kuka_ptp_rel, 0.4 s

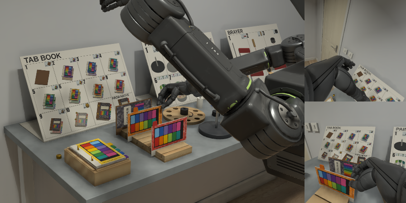R joints 96 51 -116 93 -132 15 -80, 643 -182 111, 20 62 -76, 98 -18 12, 8, tips 12 30 105, 18 50 105, 4 50 105, -11 51 102, -23 52 92. L joints 135 25 -105 89 -111 69 -38, 628 47 490, 65 -54 -53, -63 -77 0, 81, tips 13 10 103, 18 -89 104, 3 -90 105, -11 -90 102, -24 -88 86. Torso joints 707. Base. Camera -226 922 643, 60 -72 -35, -76 -65 4

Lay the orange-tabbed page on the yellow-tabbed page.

R: PTP_REL {A1 -1.65, A2 -0.69, A3 1.33, A4 -0.65, A5 -1.44, A6 0.34, A7 0.82}
R: GRIP(0.0)
R: SET_thumb({thumb_x 0.0, thumb_y 2.6, thumb_z 0.4})
R: SET_index({index_x 0.0, index_y -4.3, index_z 0.1})
R: SET_middle({middle_x 0.0, middle_y -4.2, middle_z 0.1})
R: SET_ring({ring_x 0.0, ring_y -4.6, ring_z 0.1})
R: SET_little({little_x -0.2, little_y -4.9, little_z 0.1})
